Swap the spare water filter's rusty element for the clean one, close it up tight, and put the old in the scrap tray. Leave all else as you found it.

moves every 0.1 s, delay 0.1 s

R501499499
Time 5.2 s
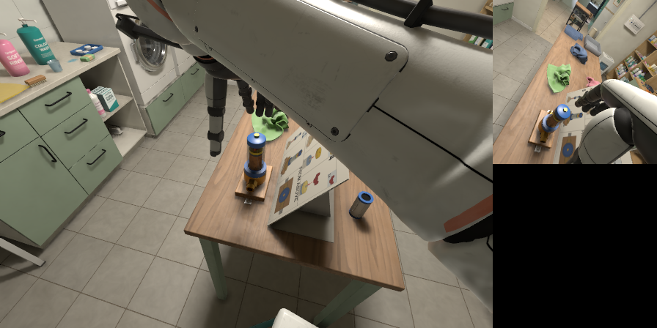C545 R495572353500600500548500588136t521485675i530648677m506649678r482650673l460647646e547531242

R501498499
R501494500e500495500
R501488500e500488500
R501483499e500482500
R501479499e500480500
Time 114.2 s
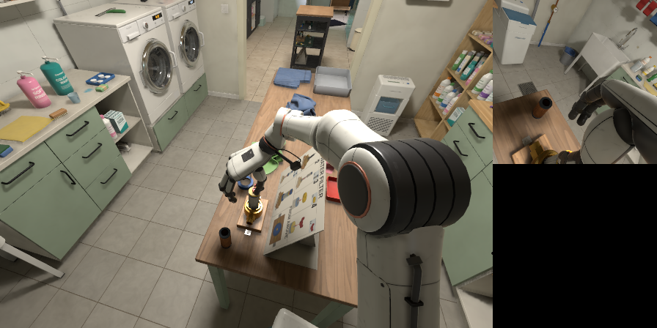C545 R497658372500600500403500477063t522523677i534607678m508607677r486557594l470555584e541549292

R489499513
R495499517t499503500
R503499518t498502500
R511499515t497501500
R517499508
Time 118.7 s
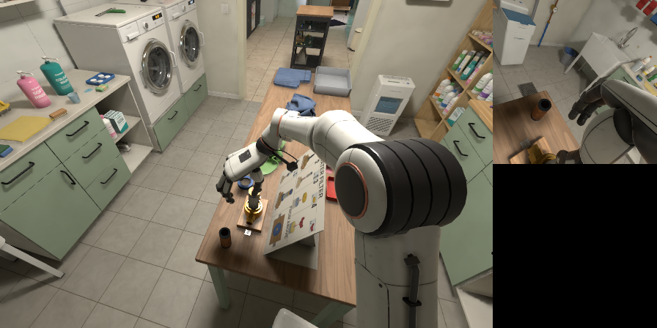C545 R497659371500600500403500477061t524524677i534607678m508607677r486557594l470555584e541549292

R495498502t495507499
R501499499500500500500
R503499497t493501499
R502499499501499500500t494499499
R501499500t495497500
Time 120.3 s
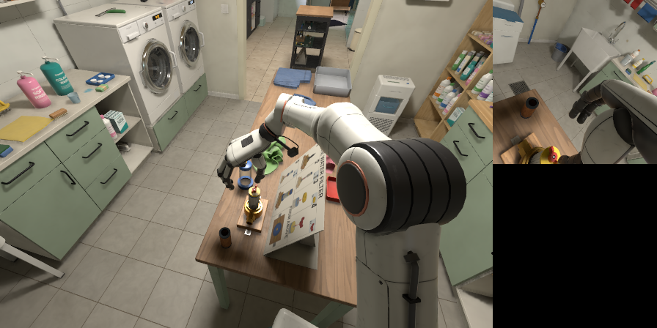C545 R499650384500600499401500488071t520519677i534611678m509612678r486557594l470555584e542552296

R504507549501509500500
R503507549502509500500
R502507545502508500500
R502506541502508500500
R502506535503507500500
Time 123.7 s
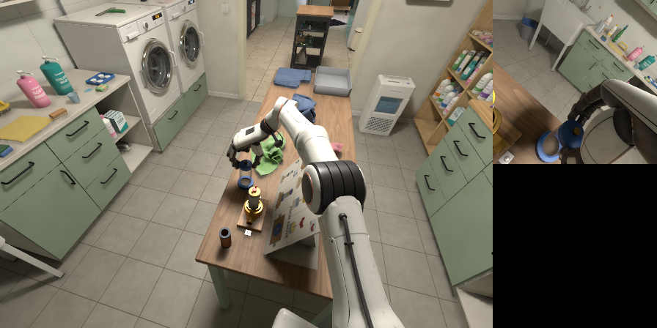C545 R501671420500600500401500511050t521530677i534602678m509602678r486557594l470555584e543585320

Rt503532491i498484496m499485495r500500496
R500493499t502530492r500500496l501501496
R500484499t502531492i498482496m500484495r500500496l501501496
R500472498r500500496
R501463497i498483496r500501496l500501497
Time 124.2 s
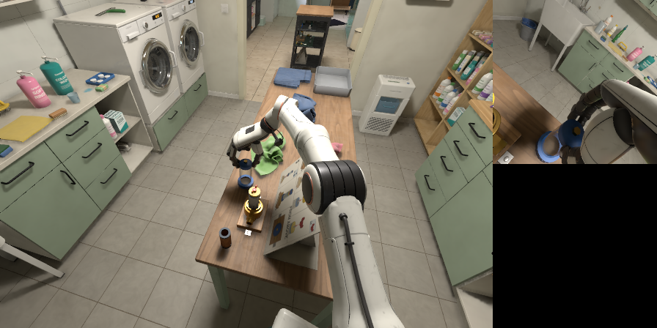C545 R501669420500600500401500511046t521533676i534600678m509600677r486557588l470556579e543585320

R501455495r500501496l500501497
R502451494
R502449491r499501496l500501497
R502449488
R503452484499496500500
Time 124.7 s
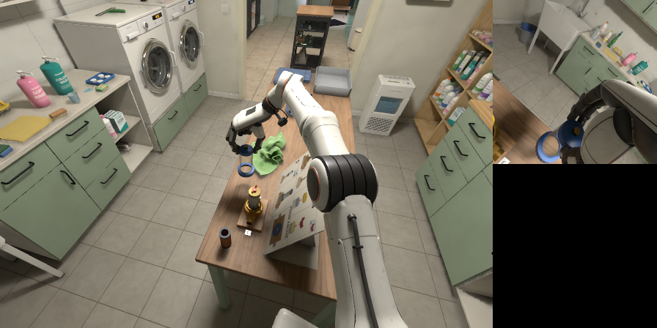C545 R501643418500600501401500511046t521533676i534599678m509600677r486558582l470558574e543574314

R504456480499490500500r500502498l500501499
R505463476499486500500
R506469468499483500500
R507479462499483499500r499502499
R508488457499482499500
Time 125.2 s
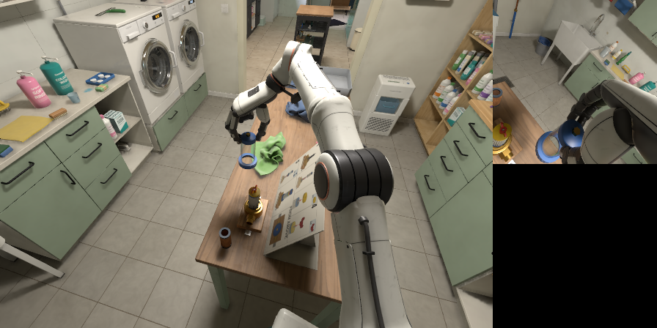C545 R503624407499600502400499492046t521533676i534599678m509600677r486560580l469559573e544569311

R508495456498482499500
R508499458498484500500
R507501462497486500500
R507501467497487499500
R505504476498489499500
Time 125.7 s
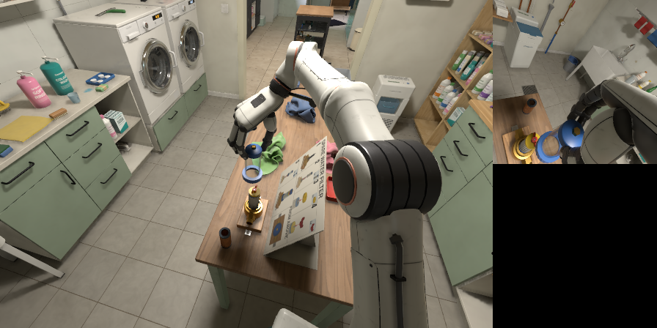C545 R508621385499600502408500460046t521533676i534599678m509600677r485561579l469559572e544553297

R503508483498492499500
R502509490498495500500
hold
hold
hold
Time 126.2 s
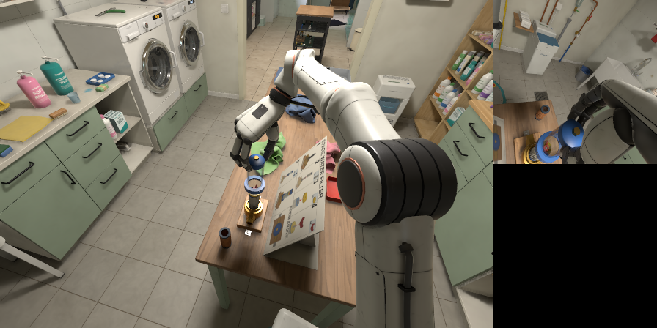C545 R509625379499600501413500451046t521533676i534599678m509600677r485561579l469559572e544552296

hold
R499505498500500498500
R498512498
R498519498
R500523498
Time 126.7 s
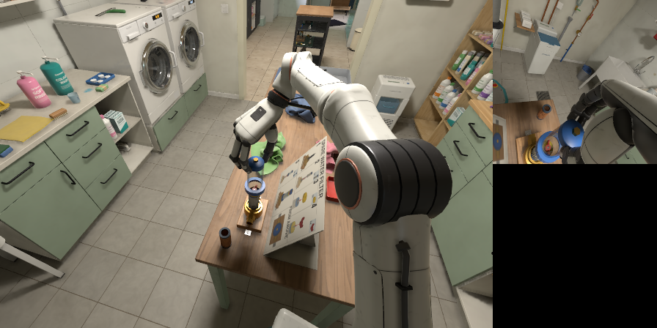C545 R508628379501600500413501451046t521533676i534599678m509600677r485561579l469559572e544553297

R500525498
R500525499
R500525499
R501524499
R501523498
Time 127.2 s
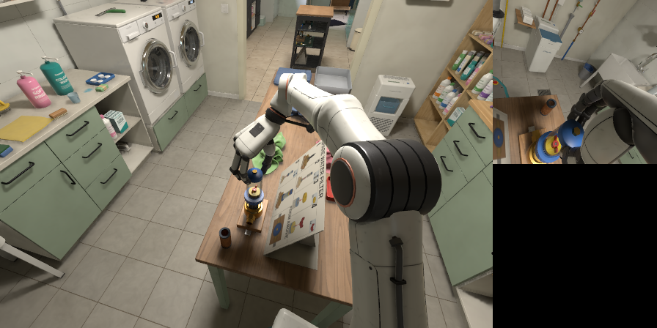C545 R508643379501600500413501451046t521533676i534599678m509600677r485561579l469559572e543555299

R500521498
R500518498
R500513499
R501506499
hold
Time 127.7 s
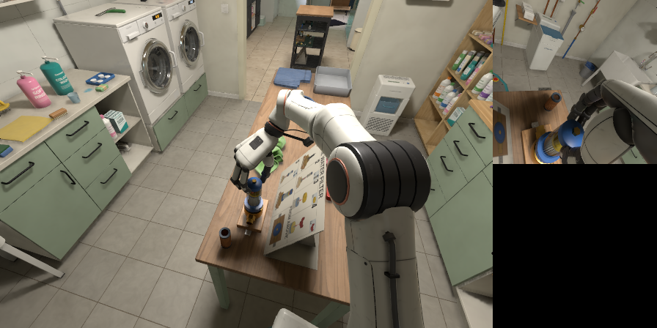C545 R508653379501600500413501451046t521532676i534599678m509599677r485561579l469559572e543557301

hold
R501500498500507500500
R502500498500517501500
R502500498500532502500
R501500497501544501500t504532491
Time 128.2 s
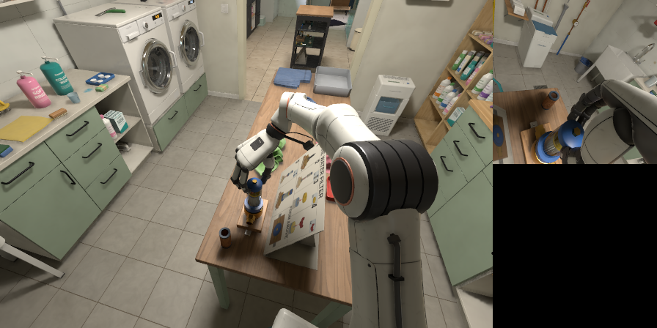C545 R508653379500600500406500467046t520532676i534599678m509599677r485561579l469559572e545552296

R501500497501550500500
R501500497501549501500
R501500497502545501500
R500500497502541500500
R500500497501535500500
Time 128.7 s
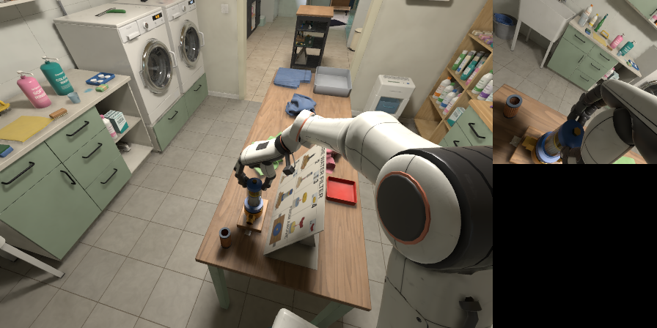C545 R508653379500600499414500552045t520532676i534599678m509600677r485561579l469559572e546538274

R500500497501527500500
R500500497501520500500
R500500497501518500500t506532492
R500500497501518499500
R501500497500518499500
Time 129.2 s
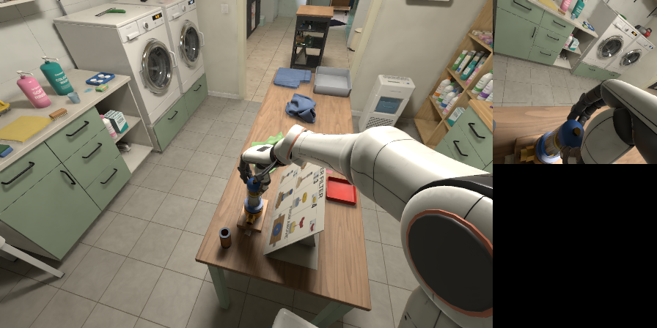C545 R508653379499600500443500582045t520533676i534599678m509600677r485561579l469559572e545536267

R500501497500516500500
R500501497500514500500
R500501497500513499500
R500501498500513499500
R500501497500513500500
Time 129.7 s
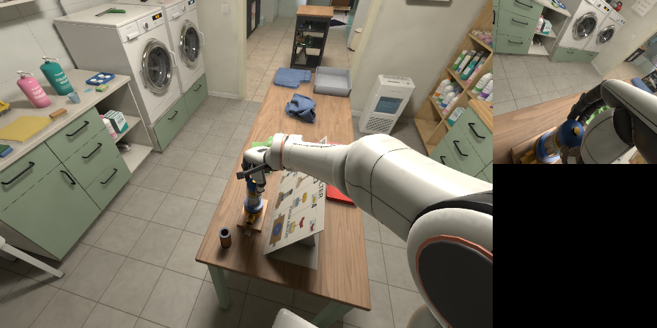C545 R508653379500600500469500595045t521533676i534600678m509600678r485561579l469559572e543534263

R500501497500513500500
R500501498500513499500
R500501498500513499500
R500501498500515500500
R501501498500518500500
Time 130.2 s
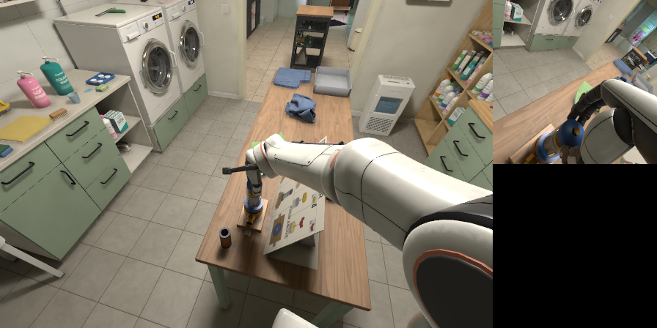C545 R508653379500600500493500600045t521533676i534600678m509600678r485561579l469559572e542534262

R500500498500521499500
R500500499500522499500
R500500499501523499500
R500500499500531500500
R500500500500542500500
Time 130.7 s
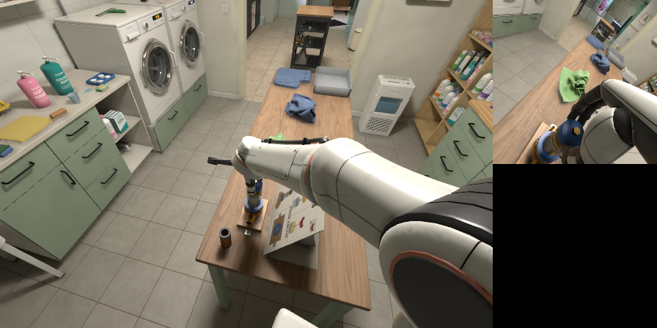C545 R508653379499600500536500593046t522533676i534600678m509600678r485561579l469559572e536536266

R500500500500547499500
R500500500500549499500
R500500500499548500500
R500500500499551500500
R501500501499552500500
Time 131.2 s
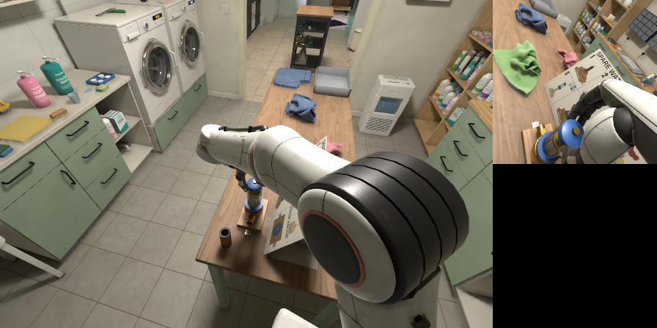C545 R508654379499600501595501531046t522533676i534600678m509600678r485561579l469559572e524547283

R501500501499551500500
R501500500499550500500
R501500500499551501500
R502500500499551501500
R502500500499551501500t503531492
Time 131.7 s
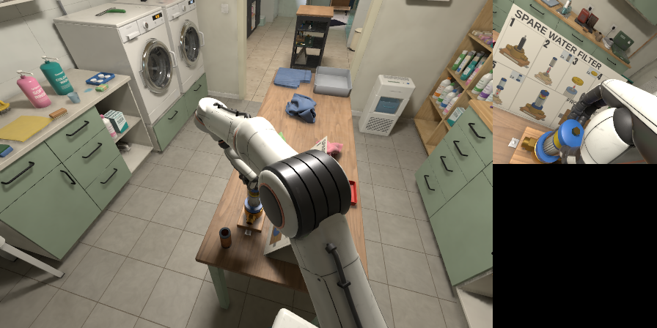C545 R508654379500600501580500440046t522533676i534599678m509600678r485561579l469559572e521567304

R501500500500538501500
R501500500500517501500
R501500500500504501500
hold
R501499499500500500500
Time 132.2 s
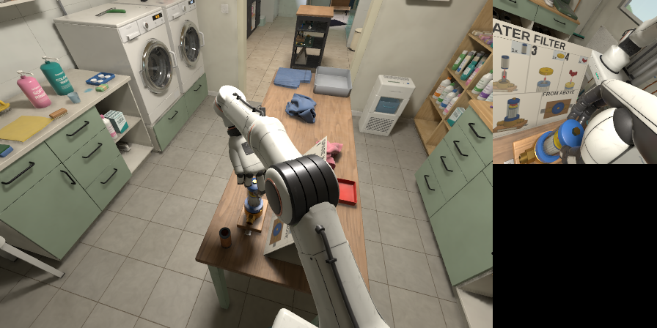C545 R508654379500600500546500411046t521533676i534600678m509600678r485561579l469559572e523573310

hold
hold
hold
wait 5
R501500499500499500500t502521496i498489498m500490497
R501500500500498501500t500505499i500497499m500497499r501500500l499500500
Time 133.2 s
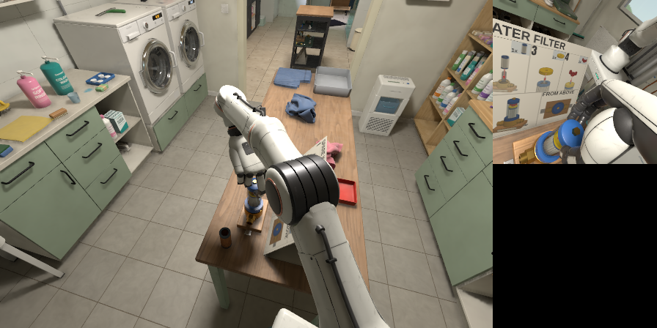C545 R509654379500600500546500411046t521533676i534600678m509600678r485561579l469559572e523573310

R501500500501497501500t500499500i500501500m500501500
R501500499501497500500t500498500i500501500m500501500
R501500499500497499500t500498500i500501500m500501500
R501500499500498500500t500498500i500502500m500502500r499500500l501500500
R501500499500498500500t500493500i500507500m500507500r499499502l502499503
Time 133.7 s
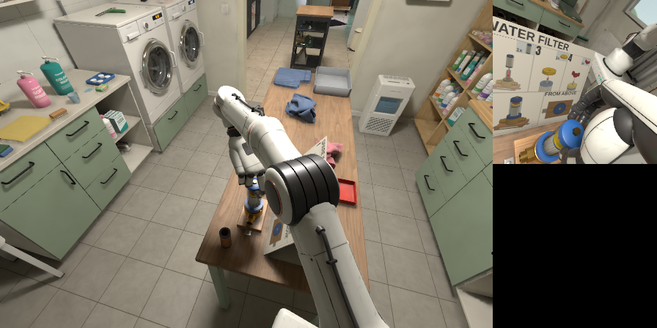C545 R509654379500600500551500414051t521530677i534602678m509603678r486561579l468559572e523572309

R501499499500495500500i500508500m500509500r500495505l501499504
R500499499500480500500i500505500m500505500r500497508l501498507
R500499498501464500500m500501500r500499505l501499504
R499498497501454500500r500500504l502497505
R499497498501449499500r500500503l501498504
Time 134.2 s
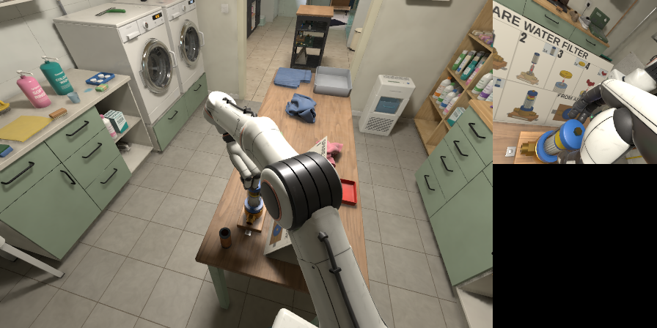C545 R509655379499600500585501447065t521523677i534609678m509610678r486557587l469557579e520563301

R500497498501447499500l501498504
R500498498501447499500r500500503
R500498497502449499500r500500503l500500502
R500497497502450499500r500500503l500501502
R500497497501450500500t500501500
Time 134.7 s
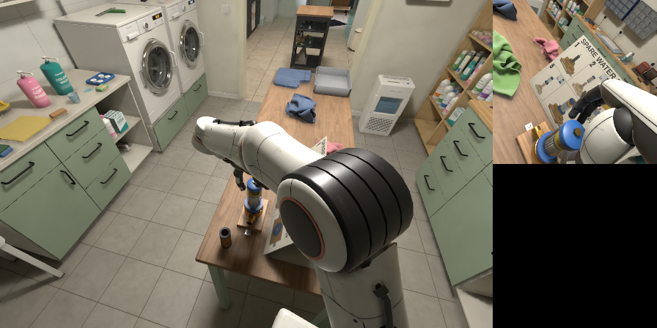C545 R508654379500600500591500542065t521523677i534609678m509610678r486557592l470555584e526544280

R500498498501451500500
R500499498501452500500r500500501
R501498497501452501500
R501498497501459501500
R502498498502474501500
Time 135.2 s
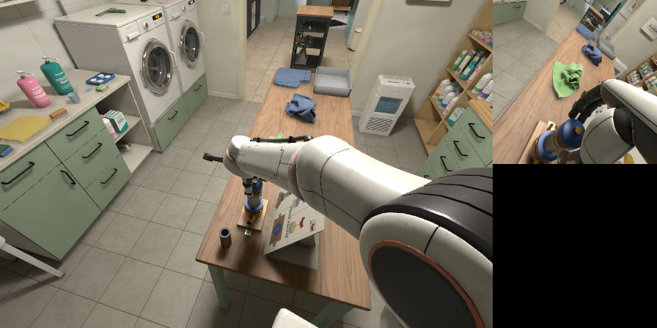C545 R508654379501600499525501597064t521524677i534609678m509610678r486557594l470556585e538535264

R501498499502483501500
R501498499501485501500
R501498499500486501500
R501499499500486501500
R501499499500486501500
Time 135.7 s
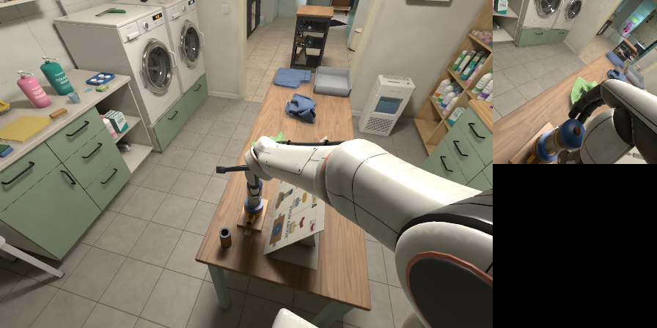C545 R508654379501600500495500600064t521524677i534609678m509610678r486557594l470556585e541534262

R502499499500486501500
R502499499500487501500
R501499499500488501500
R501499499500488501500
R500499499500487501500
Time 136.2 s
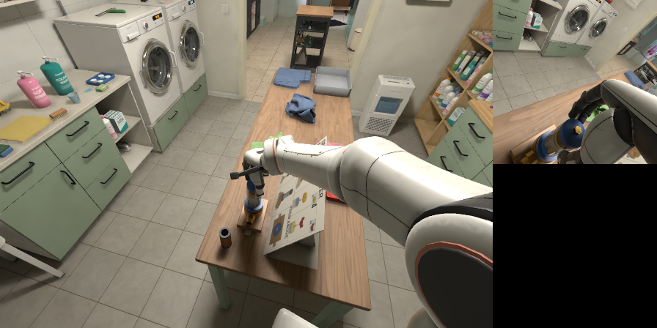C545 R508654379501600500473500596064t521524677i534609678m509610678r486557594l470556585e543534263

R500499499500488501500
R500499499500488501500
R501499499500487501500
R501499499500487501500
R501499499500483501500
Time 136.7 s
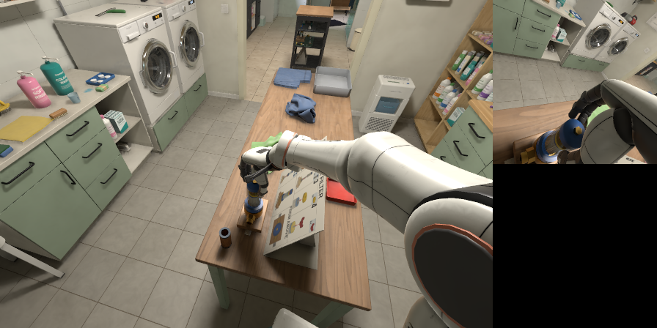C545 R508654379500600500448500586064t521524677i534609678m509610678r486557594l470556585e544535266

R501499499500478500500
R501499500500476501500
R501499499500475501500
R501499499500469500500
R501499499499461500500
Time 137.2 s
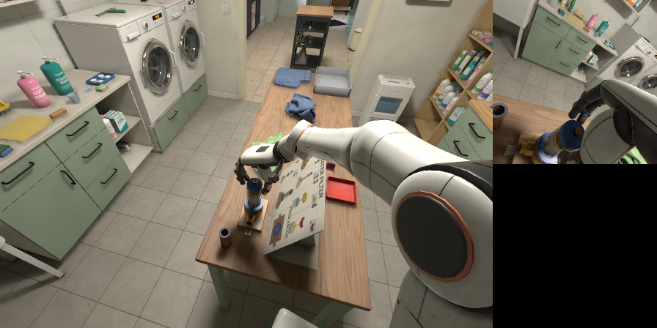C545 R508654379500600501418500558064t521524677i534609678m509610678r486557594l470556585e546537272

R502500499499455500500
R502501499498451500500
R502500499498457500500
R502500499498475500500
hold
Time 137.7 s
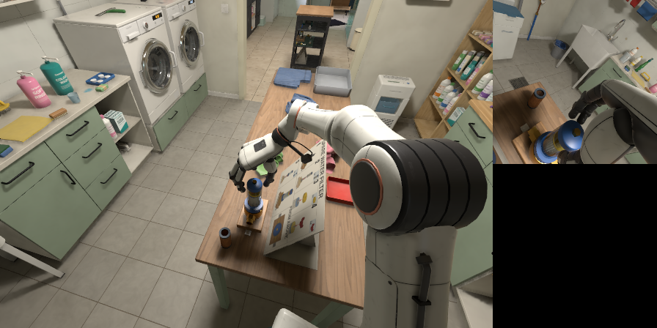C545 R508654379499600502402500480064t521524677i534609678m509610678r486557594l470556585e546550293

hold
hold
Rt500504500i500495500m500496500
R501499499500502500500t500505500i500494500m500495500
R501499499500503500500i500494500m500495500
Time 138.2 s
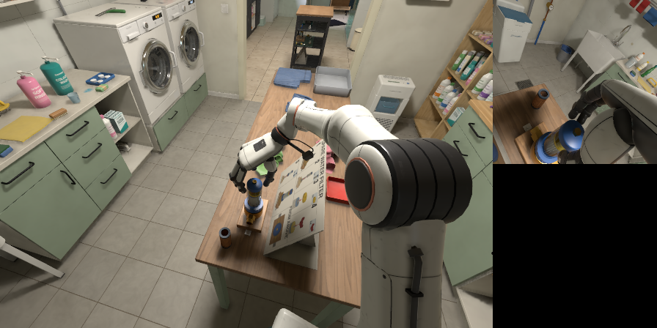C545 R508654379499600501402500481058t521527677i534605678m509606678r486557594l470556585e546550294

R501499498500503500500t500504500i500494500m500495500
R500499498500503500500t500504500i500494500m500495500
R500499499500505500500t500504500i500494500m500495500
R500499499500520500500t500501500i499499500m500499500
R500499498500537500500t501512497i499494498m500495498r500500498l501500498
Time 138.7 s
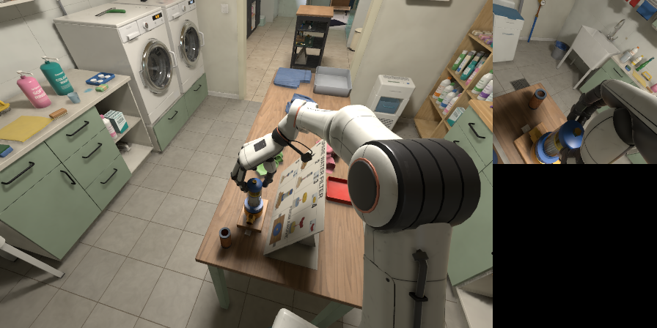C545 R508654379500600500400500491049t521529677i534599679m509601678r486557594l470556585e546549293

R501499497501544500500t502525494i498489497m500490496r500500496l501500496
R500499498501546500500t503533491i498484496m499486495r500500496
R500499498502541500500m499486495r500500496l501501496
R500498498502532500500t504532492i498483496m499485496r500500496l501501496
R500498498501527500500r500500496
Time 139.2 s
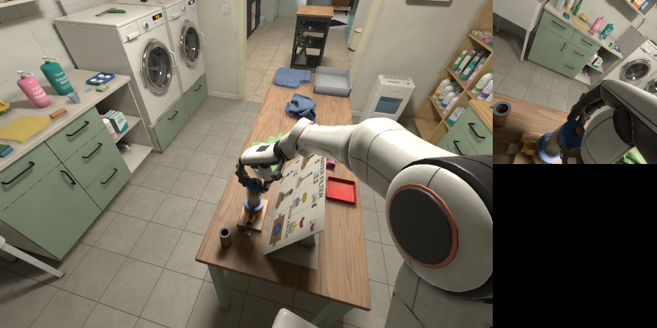C545 R508654379499600499425500567046t520532676i534599678m508601677r486557588l470556579e546537272

R500499498501526499500r500501496l500501497
R500499498501522499500r500501496l500501497
R500499498501517499500
R500499498501513499500m500484495r499501496l500501497
R501499498500512499500
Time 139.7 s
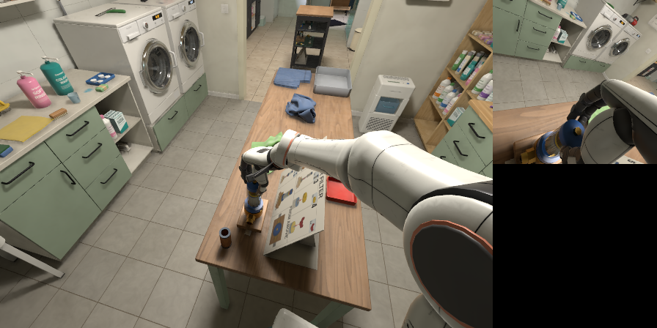C545 R508654379499600500454500589046t521532676i534599678m508601678r487557583l470558575e544535266

R501499498500512499500
R501499498500512500500r500502499l500501498
R501499497500512500500
R500500497500513499500
R500500498500513499500r499502499
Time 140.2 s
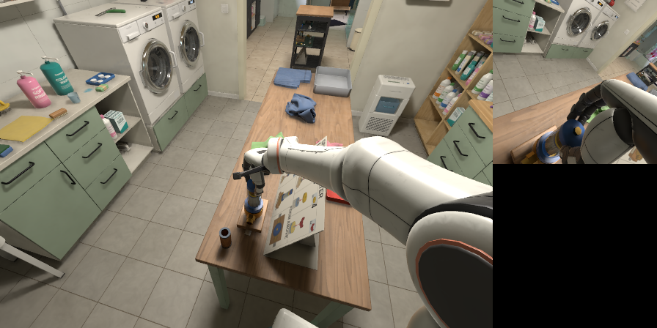C545 R508654379499600500478500597046t521533676i534599678m509601678r486560580l469559572e543534262

R501499498500513499500
R501499498500514499500
R501499498500514499500
R501499498500515499500
R501499498500515499500
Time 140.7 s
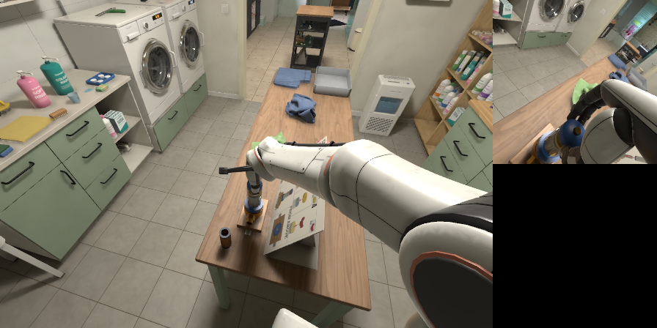C545 R508654379499600500504500600046t521533676i534599678m509601678r485561579l469559572e541534262

R501499498500515500500
R500499498500515500500
R500499498499524499500
R500499499499537499500
R500499499500546499500
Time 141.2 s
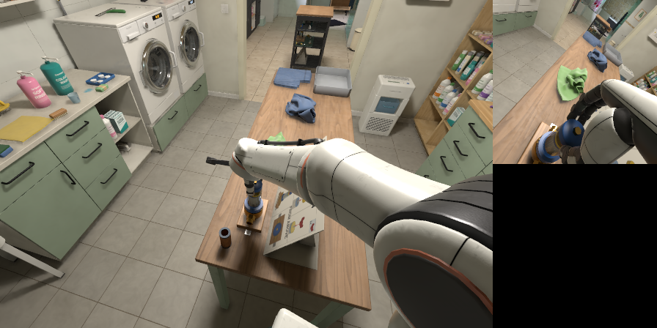C545 R508654379499600500546500589046t522533676i534599678m509601678r485561579l469559572e536536266

R500499499500547500500
R500499499499549500500
R500499499498550500500
R500499499498551500500
R500499499498552500500
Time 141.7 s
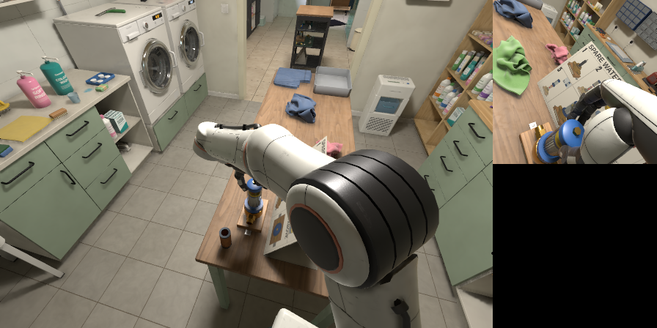C545 R508654379499600501596500526046t522533676i534599678m509601678r485561579l469559572e526545280

R500499498498552500500
R500499498499554501500
R500499498499554501500
R500499498499553502500
R500499498499548502500
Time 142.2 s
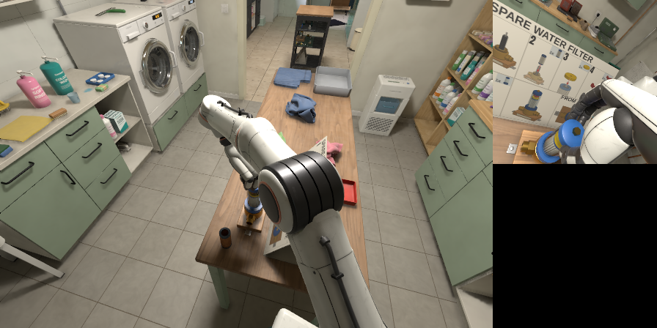C545 R509655379501600501567500426046t523532676i534599678m509600678r485561579l469559572e521569306

R500499498499528502500
hold
hold
R500499498500500500500
hold
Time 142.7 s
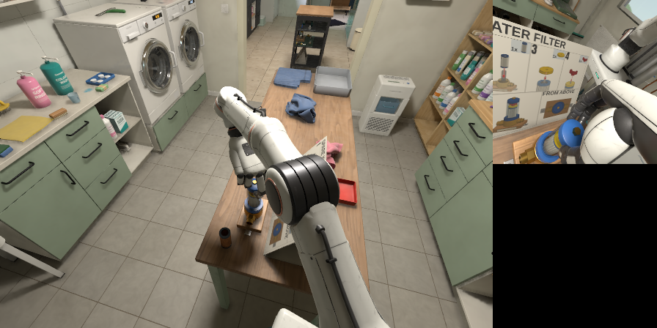C545 R508655379500600500545500411046t523532676i534599678m509600678r485561579l469559572e523573310

Rt500531492
hold
R501499498500500500500
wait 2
R500499498
Rt500528492i498484496m500487495
R500499498500498500500t500513497i499493498m500494498r501500500l499500500
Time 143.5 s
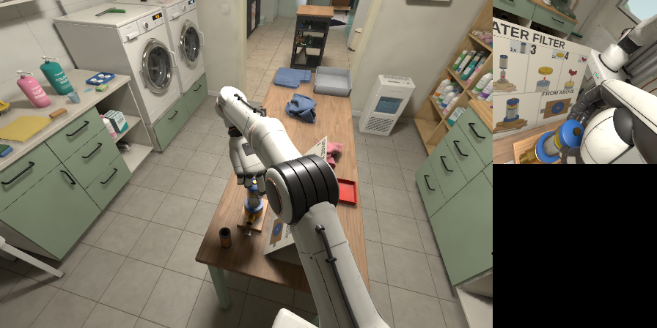C545 R509655379501600500545499411046t522532676i534599678m509600678r485561579l469559572e523574310

R499499498501497501500t500499500i500501500m500500501
R499499498501496501500t500499500m500501500
Rt500498500i500501500m500501500
R500499499500497500500t499498500i500502500m500502499r499500500l501500500
R500499499500497500500t500497500i500503500m500504500
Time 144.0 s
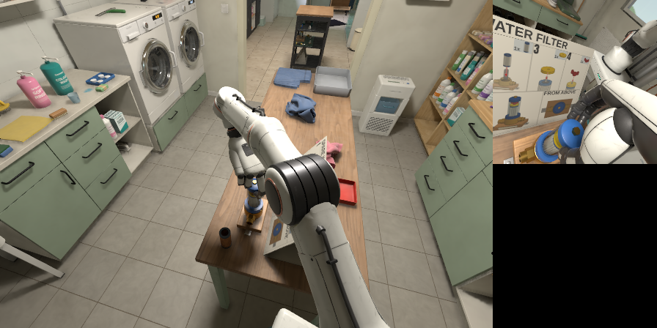C545 R508655379500600500550500413052t523529676i535602678m509602678r486561579l468559572e523572309

R500499499500497500500t499494500i499509500m500509500r499500504l501500504
R501499499500497500500m500506500r500498505l501497507
R501499499500485500500i499505500m500503500r500497510l502495507
R501499498501469500500i500500499l501498506
R500498497501457500500i500499500r500501505l500501504
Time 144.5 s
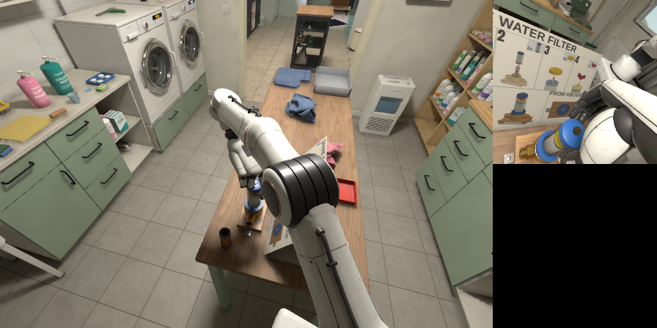C545 R508655379499600500570501429065t522524676i534610678m509609678r486558589l469555580e521568305

R500498498501450499500i500499500r500500503l500501504
R500498498501447499500r500500503
R500497498501446499500
R500497498501447499500r500499502l501499501
R500498498501449499500
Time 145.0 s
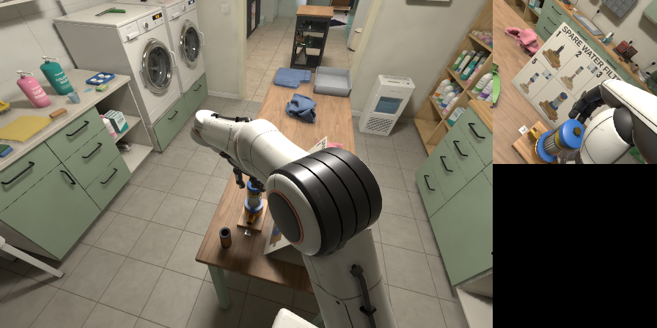C545 R508655379499600499598501519065t522523676i534609678m509609678r486558593l469556584e523548285

R500498497502451499500
R500498497502451500500
R500498497501452500500
R501498498501452501500
R501498498501456501500
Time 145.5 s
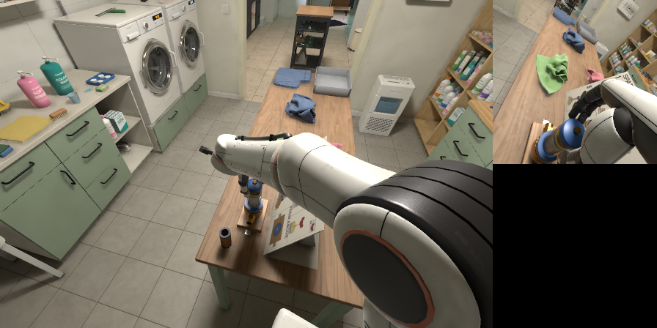C545 R508655379501600499544501590064t522523676i534609678m509609678r486557594l470555585e536537267

R502498498501469501500
R502498498501481501500
R501499499501486501500
R501499499501485501500
R502499499500486501500
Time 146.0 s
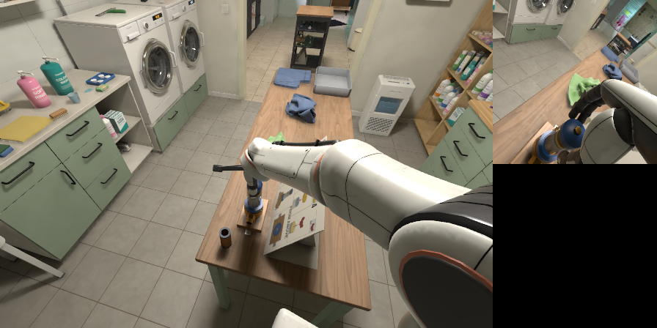C545 R508655379501600500502500600064t522523676i534609678m509609678r486557594l470555585e541535263

R502499499500486501500
R501499499500486501500
R501499499500486501500
R501499499500487501500
R501499499500488501500
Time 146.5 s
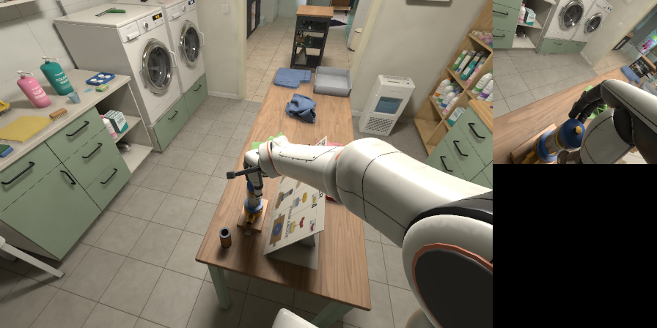C545 R508655379501600500476500597064t522523676i534609678m509609678r486557594l470555585e543534263

R500499499500488501500
R500499499500488501500
R501499499500488501500
R501499499500488501500
R501499499500488501500
